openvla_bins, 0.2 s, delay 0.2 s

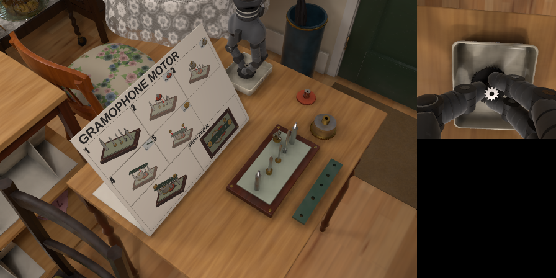R 109 -220 1189, 4 59 81, 80 46 -38, 0, tips 0 -11 176, 15 11 179, -15 10 178. Base. Camera 882, -4 -58 -81

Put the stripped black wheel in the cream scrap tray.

128 129 128 128 128 128 0 128 128 128 128 128 128 128 128 128 128 128 128
